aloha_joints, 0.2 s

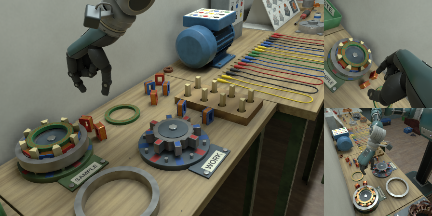R joints 101 16 -101 84 70 -61 59, 632 90 154, 0 0 -100, 95 30 0, 23, tips 15 20 125, 15 73 125, 6 43 74, -10 40 66, -22 39 60. Torso joints 603. Base. Camera 180 420 418, 54 -66 -51, -79 -60 -6
[1.765, 0.273, -1.764, 1.458, 1.229, -1.059, 1.022, 0.24, 0.015, 0.020, 0.125, 0.015, 0.073, 0.125, 0.006, 0.043, 0.074, -0.010, 0.040, 0.066, -0.022, 0.039, 0.060, 0.603, 0.000, 0.000, 0.000]

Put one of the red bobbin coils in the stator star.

[1.641, 0.220, -1.777, 1.193, 1.250, -0.907, 0.793, 0.24, 0.015, 0.020, 0.125, 0.015, 0.074, 0.125, 0.006, 0.043, 0.074, -0.010, 0.040, 0.066, -0.021, 0.039, 0.059, 0.603, 0.000, 0.000, 0.000]
